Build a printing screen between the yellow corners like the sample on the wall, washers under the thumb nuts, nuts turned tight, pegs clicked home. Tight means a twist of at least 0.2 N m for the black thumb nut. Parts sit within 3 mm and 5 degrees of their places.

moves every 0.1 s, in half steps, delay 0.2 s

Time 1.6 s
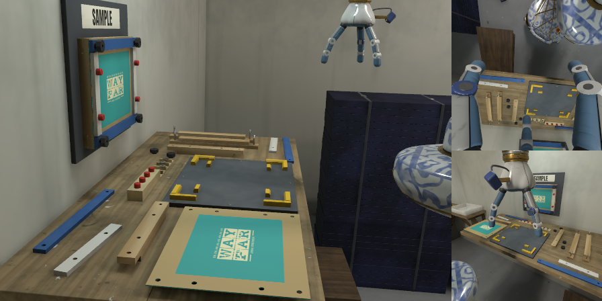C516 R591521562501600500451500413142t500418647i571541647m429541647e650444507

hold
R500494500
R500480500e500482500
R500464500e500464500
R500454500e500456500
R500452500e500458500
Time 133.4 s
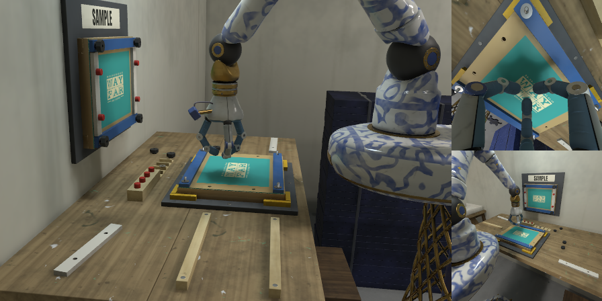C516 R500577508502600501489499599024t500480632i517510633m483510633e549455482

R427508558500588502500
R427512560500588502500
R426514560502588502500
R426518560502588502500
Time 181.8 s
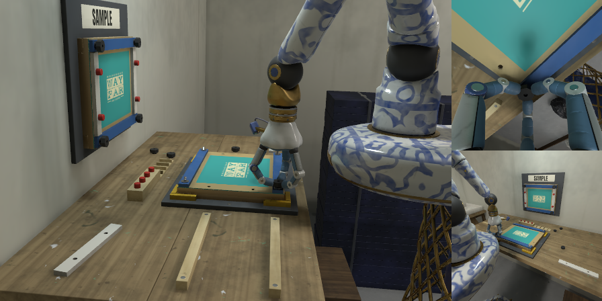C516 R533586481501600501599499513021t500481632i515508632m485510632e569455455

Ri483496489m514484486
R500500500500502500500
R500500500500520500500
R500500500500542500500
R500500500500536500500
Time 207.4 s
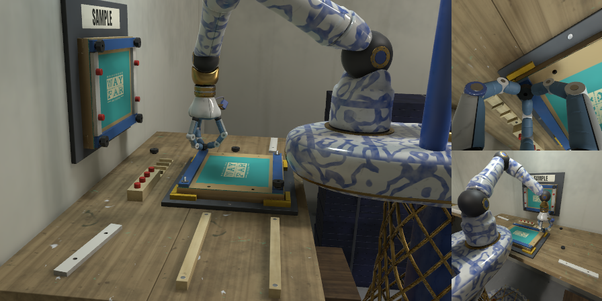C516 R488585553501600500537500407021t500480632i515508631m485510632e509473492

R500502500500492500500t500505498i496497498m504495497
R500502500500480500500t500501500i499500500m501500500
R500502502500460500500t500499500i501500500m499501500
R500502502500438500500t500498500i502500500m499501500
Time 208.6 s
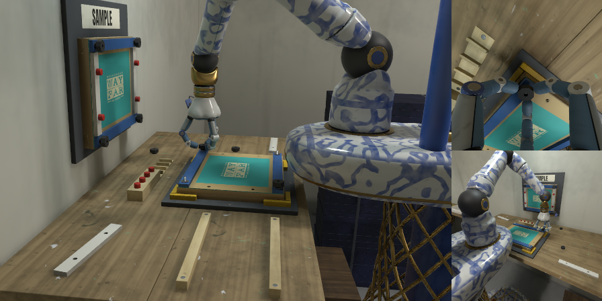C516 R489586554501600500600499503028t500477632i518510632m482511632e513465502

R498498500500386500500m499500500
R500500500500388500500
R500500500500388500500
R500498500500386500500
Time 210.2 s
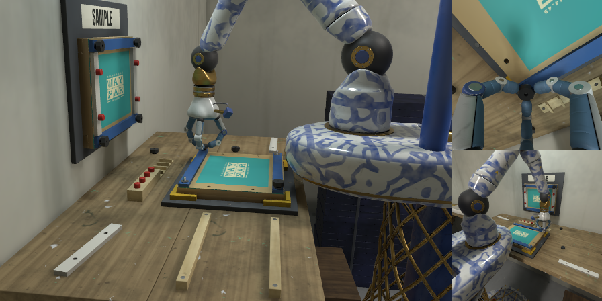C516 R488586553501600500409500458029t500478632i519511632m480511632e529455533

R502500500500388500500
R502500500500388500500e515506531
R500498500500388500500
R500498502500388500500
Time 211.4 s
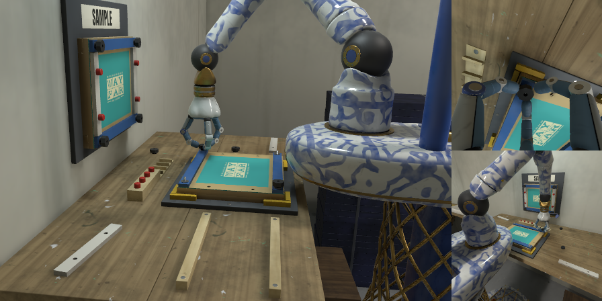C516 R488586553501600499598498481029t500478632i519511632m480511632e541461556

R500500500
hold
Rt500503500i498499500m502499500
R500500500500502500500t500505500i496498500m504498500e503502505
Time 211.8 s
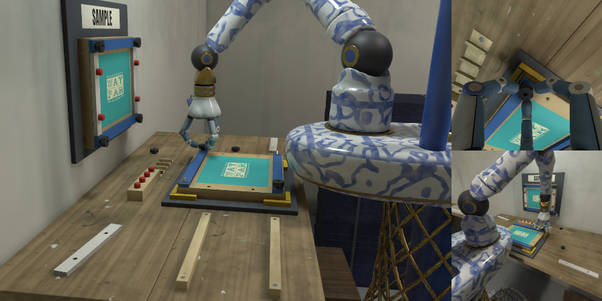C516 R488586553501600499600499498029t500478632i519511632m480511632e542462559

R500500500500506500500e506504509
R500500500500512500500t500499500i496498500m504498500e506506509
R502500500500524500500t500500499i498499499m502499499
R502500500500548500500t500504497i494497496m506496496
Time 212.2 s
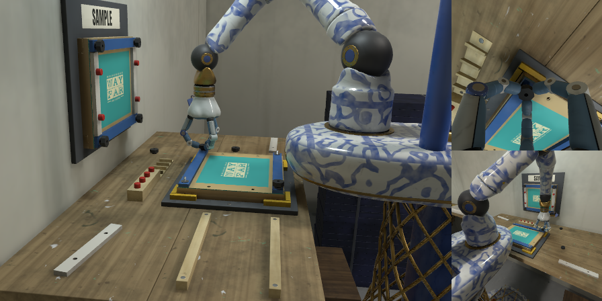C516 R488586553501600499600499495023t500481633i517509632m483510633e543463560

R500500500500572500500t500509495i490496493m510493493
R500500498500592500500t500509495i490495493m510493492
R500500498500604500500
R498498498502610500500m509492493
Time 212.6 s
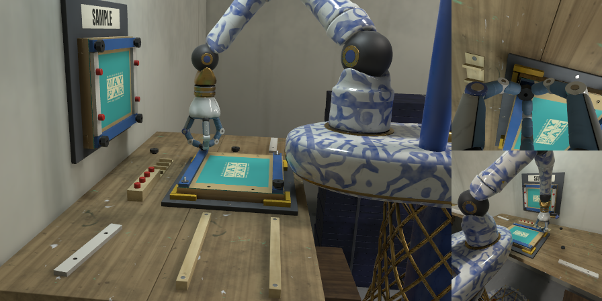C516 R489586553501600499593498462021t500481632i516508631m484510632e542462558

R500500498502612500500
R500500498500612500500
R500500500500612500500
R498500500500612500500
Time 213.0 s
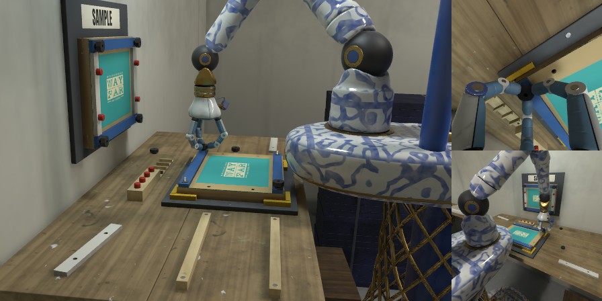C516 R488586553501600499536499407021t500481632i515508631m484510632e537458550

R498500500500612500500
R498500500500612500500
R498500500500612500500
R498500500500612500500
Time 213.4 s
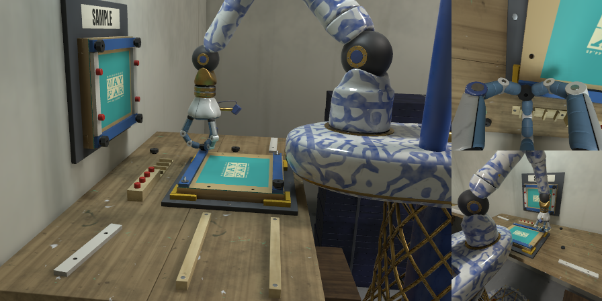C516 R488586553500600499444499417021t500481632i515508631m484510632e534456543

R498500500500610500500
R500500502500610500500
R500500502500612500500
R500500502500612500500
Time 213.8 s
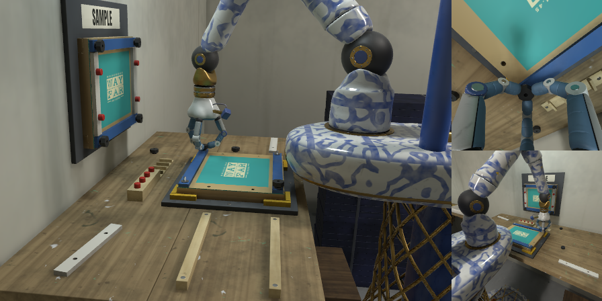C516 R488586553500600500401500487021t500481632i515508631m484510632e530455535

R500500502500612500500
R500500502498612500500m509491493
R500500502498610500500
R502500502500610500500
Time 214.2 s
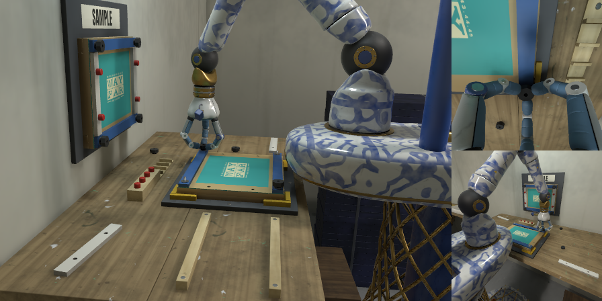C516 R488586553500600501425500566021t500481632i515508631m484510632e526455527

R502500500500612500500
R502500500500612500500
R502500500500612500500
R502500500500612500500
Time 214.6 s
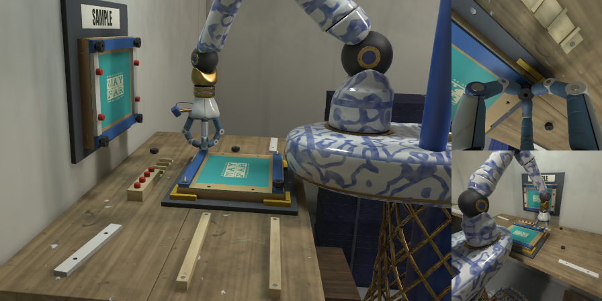C516 R488586554501600501501499600021t500481632i515508631m484510632e522457520

R500500500500610500500m508490493
R500500500500610500500
R500500500500612500500
R502502498502612500500
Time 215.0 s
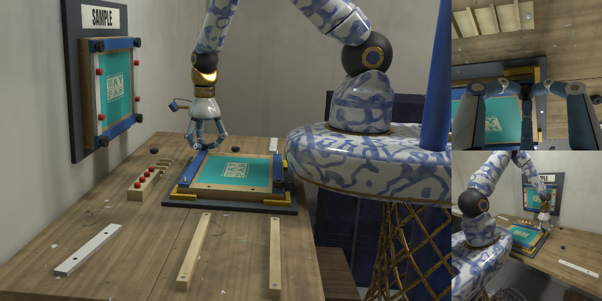C516 R488586554501600500575499566021t500481632i515508631m484510632e518459513

R502500498502612500500
R502500498500612500500
R500502500500612500500e481526461
R500502500500610500500
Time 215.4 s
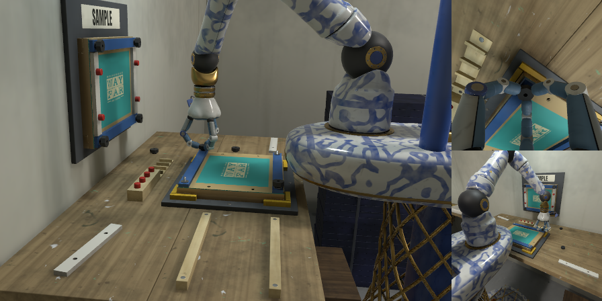C516 R489586554501600500600499497021t500481632i515508631m484509632e514463505

R500502498500608500500i492494495
R500502498500592500500
R500500500500568500500e490522476
R500500500500538498500
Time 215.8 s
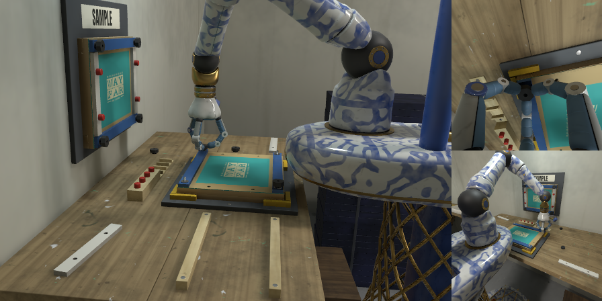C516 R489586553500600500558500418021t500481632i515508631m484509632e511468497

hold
hold
hold
R500502500500492500500t500504498i496497498m505495497
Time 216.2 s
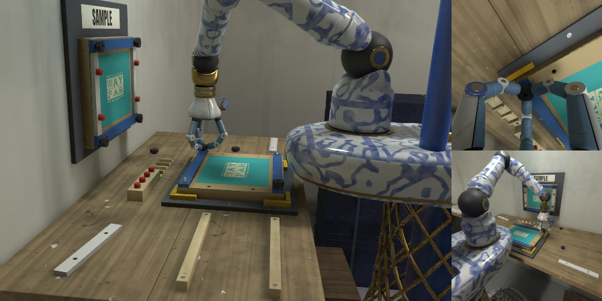C516 R489586553501600500537499407021t500481632i515508631m484509632e509471494

R500500500500482500500t500501500i499500500m501500500
R500500500500460500500t500499500i501500500m499501500
R500502500500438500500t500498500i502501500m499501500
R500502502500412500500t500498500m498501500
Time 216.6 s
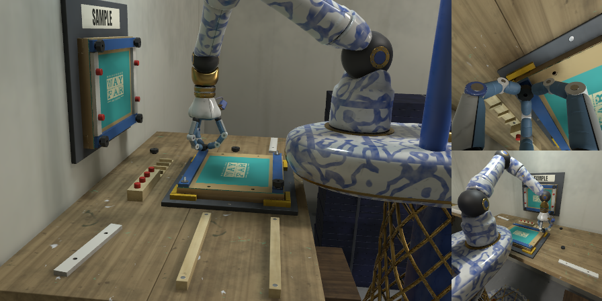C516 R489586553501600500546499411022t500480632i515509632m483509632e510471494

R500500502500394500500t500498500i502501500
R500498502500388500500
R500498500500386500500i501500500
R498500500500384500500i501501500m500501500
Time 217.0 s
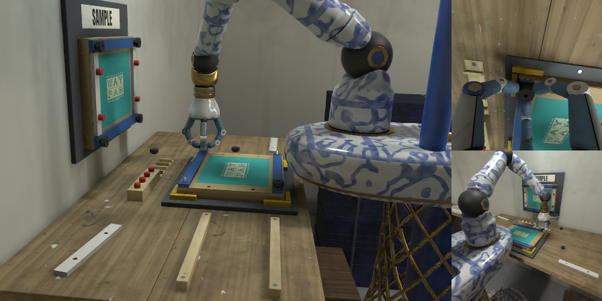C516 R489586554501600500592499461027t500478632i517510632m481510632e512467500

R498500502500384500500i501501500
R500498502500386500500
R500498500500386502500i501501501m499500500
R500500500500384500500m499500500
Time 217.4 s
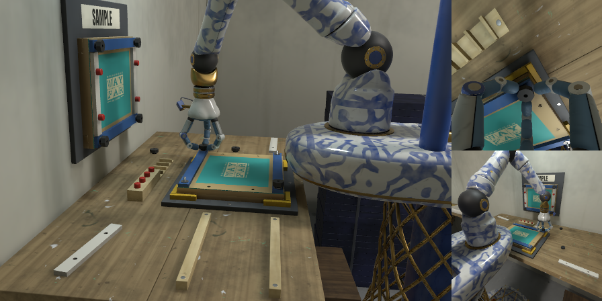C516 R489586554502600500593498536028t500477632i518510632m481511632e515462507

R498500500500386500500
R498498500500386500500
R500498500500386500500
R500500500500386500500
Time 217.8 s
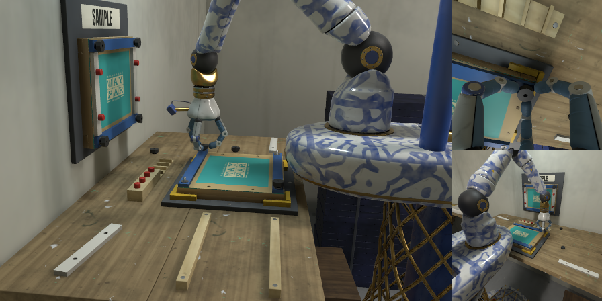C516 R488586554501600501522499598029t500477632i519511633m480511633e519458515

R500500500500386498500
R500500498500386498500
R500500498498386500500
R500500500498386500500
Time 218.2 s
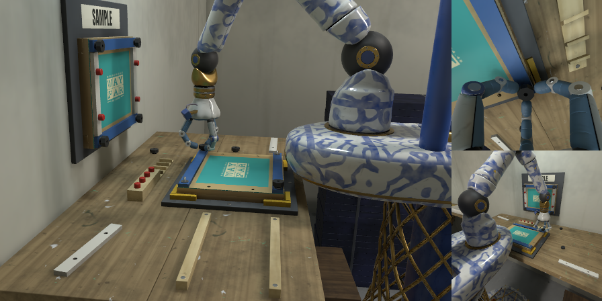C516 R488586554501600501439499579030t500477632i519511633m480511633e523456523

R500498500500386500500
R500498498500386500500
R502500498500386500500
R502500500500386500500
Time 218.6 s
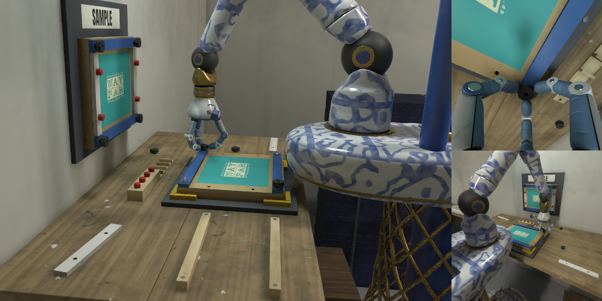C516 R488586553500600500400500504030t500477632i519511633m480511633e527455531

R502500500500386500500
R502500500500386500500
R502500500500386500500
R502500500500386500500
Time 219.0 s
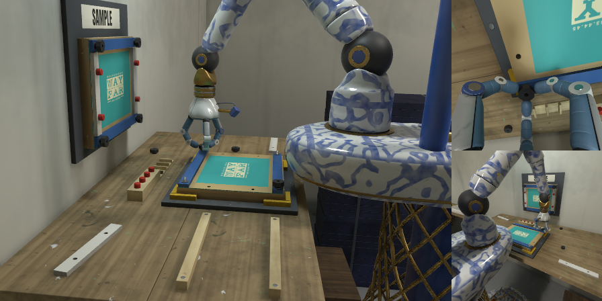C516 R488586553500600499432500426030t500477632i519511633m480511633e531455538

R500500500500386500500
R500500502500386500500
R502500502500386500500
R502498502500386500500
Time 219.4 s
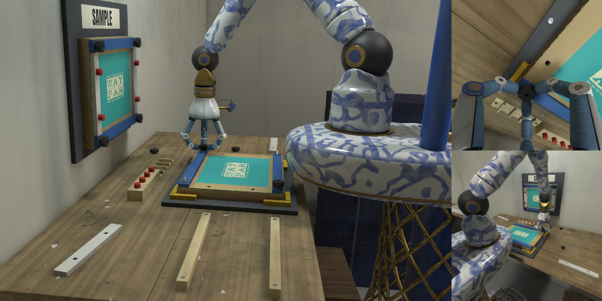C516 R488586553500600499513499401030t500477632i519511633m480511633e535457546

R502498500500384500500
R500500502500386500500
R500500502500390500500
R500500500500408500500
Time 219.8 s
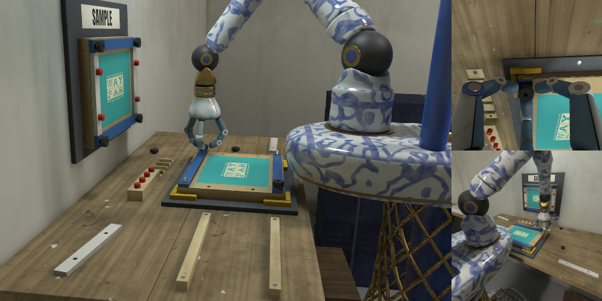C516 R488586553501600499585499447030t500477632i519511633m480511633e540460554

R500500500500430500500e515520531
R500500500500462500500
hold
hold
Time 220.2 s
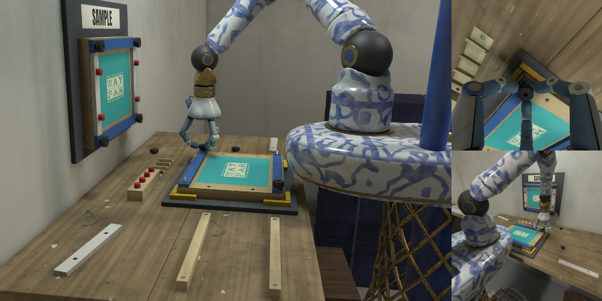C516 R488586553501600500600499506030t500477632i519511633m480511633e543464561

R500500500t500503500i498498500m503499500
R500500500500506500500t500505500i496497500m504498500
R500500500500514500500t500505500i496497500m504498500
R500500500500524500500t500499500i495498500m501500500
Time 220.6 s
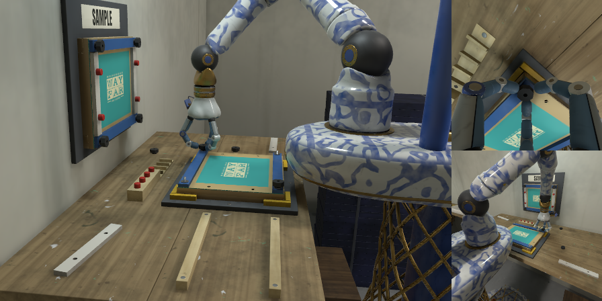C516 R488586553501600500600499507027t500478632i518511633m481511633e544465562

R500500500500546500500t500499499i499500499m501499499
R500500500500570500500t500505497i493497495m507495495
R500500498500590500500t500510495i488494491m513491491
R500498498500602500500t500513492i483491487m517489487
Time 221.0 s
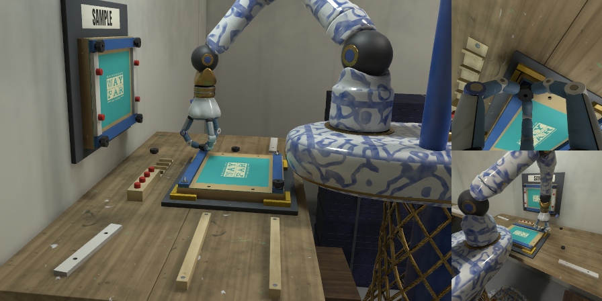C516 R488586553501600499598499480023t500479632i516508633m483511633e543464561

R500498498500608500500
R500500498500608500500i484492488
R500500500500608500500
R500498500500608500500
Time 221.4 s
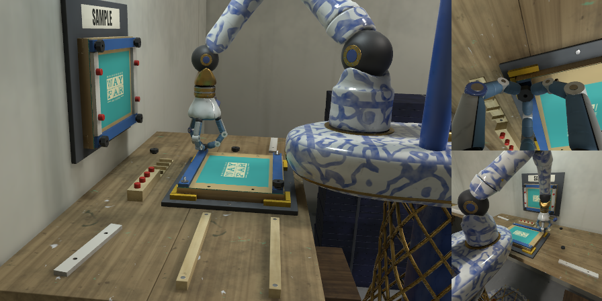C516 R488586553501600499556498417021t500481632i515507631m484511632e539460554

R498498500500608500500
R498500500500608500500
R498500500500608498500
R498500500500606498500
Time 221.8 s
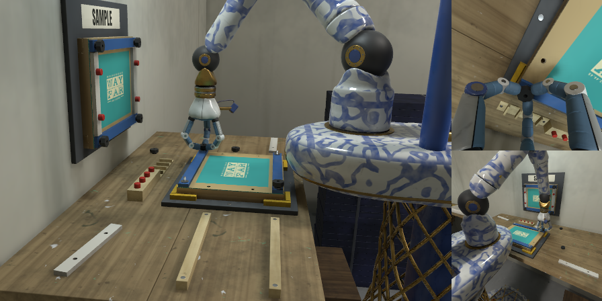C516 R488586553500600499477499403021t500481632i515508632m484511632e536457547

R498500502500606500500
R500500502500608500500
R500500502500608500500
R500500502500608500500
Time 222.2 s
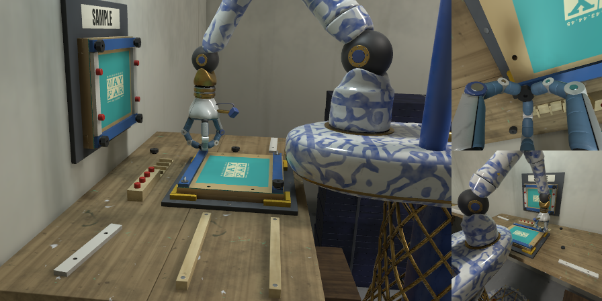C516 R488586553500600499419500441021t500481632i515507632m485511632e531456539

R500500502500608500500
R501500504500608498500
R501500504498608498500
R503500503500608500500
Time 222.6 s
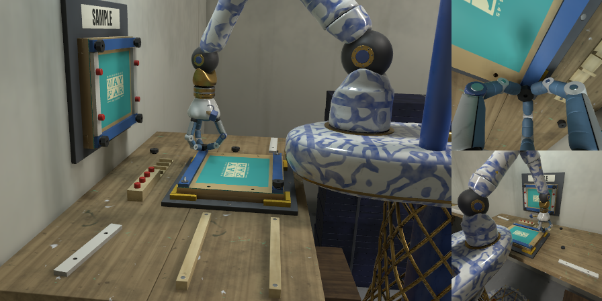C516 R488586553500600501404500529021t500481632i515507632m485511632e528455532

R502500502500606500500t500512492i483494488m515488488
R502500502500606500500
R502500502500608500500
R502500502500604500500
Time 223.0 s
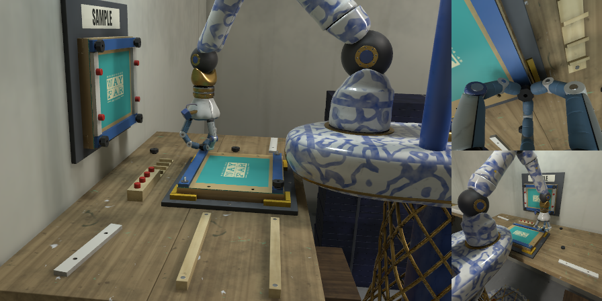C516 R488586554501600501456500590021t500481632i515507632m485511632e524456525

R502500500500584500500
R502500500500564500500
R502500500500554500500i482495489m514486488
R502500500500550500500
